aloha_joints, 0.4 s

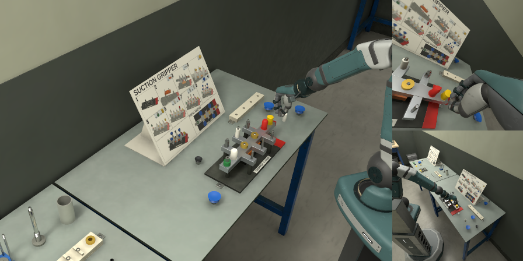R joints 80 5 131 5 0, 157 -450 979, 1 -3 -100, 18 -98 3, 6, tips 15 35 124, 24 56 126, 6 56 125. Torso joints 593. Base. Camera 898 680 1906, -27 -74 -62, -95 31 5
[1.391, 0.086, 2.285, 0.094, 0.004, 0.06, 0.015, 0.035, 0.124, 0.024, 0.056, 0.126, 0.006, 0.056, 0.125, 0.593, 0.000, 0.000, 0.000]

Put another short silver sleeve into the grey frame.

[1.268, -0.007, 2.403, 0.050, 0.015, 0.00, 0.016, 0.050, 0.119, 0.022, 0.047, 0.122, 0.006, 0.049, 0.121, 0.593, 0.000, 0.000, 0.001]
